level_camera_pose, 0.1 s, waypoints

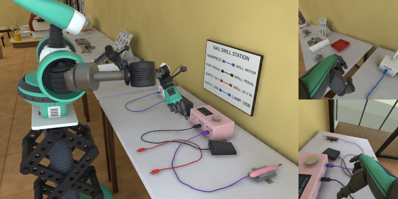R 159 551 1072, 40 92 5, 9 1 -100, 71, tips 15 -12 123, 15 105 124, 6 44 74, -10 40 66, -22 39 60. L -139 513 1569, 42 91 -1, -5 2 -100, 16, tips 17 -25 106, 17 -69 107, 6 -43 74, -10 -40 66, -22 -39 60. Base. Camera 686, -1 41 91, 100 1 0
R540638518540592505509501400071t500500500i500500500m500500500r500500500l500500500 L465628642542591499495502400016t500500500i500500500m500500500r500500500l500500500 B500500500

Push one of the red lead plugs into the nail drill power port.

R542643506539592510522501402046t500517499i500481496m500499500 L465628642542591500496502400017t499501501r500500499
